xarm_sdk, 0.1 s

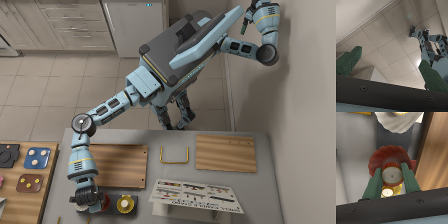R 251 -755 162, 0 0 -100, -90 43 0, 35. L 130 477 374, -1 0 -100, 0 -100 0, 110. Base. Camera 591 -582 1378, -34 30 -89, 69 73 -2
right.set_servo_cartesian([251.1, -755.0, 162.3, 180.0, 0.0, -115.6])
right.set_gripper_position(267)
left.set_servo_cartesian([130.1, 477.1, 374.2, 179.8, 0.7, -0.1])
left.set_gripper_position(850)
base.move(0.0, 0.0, 0.0)

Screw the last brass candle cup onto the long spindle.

right.set_servo_cartesian([251.3, -755.0, 161.3, 180.0, 0.0, -143.6])
right.set_gripper_position(192)
left.set_servo_cartesian([130.3, 476.6, 374.3, 179.8, 0.7, -0.1])
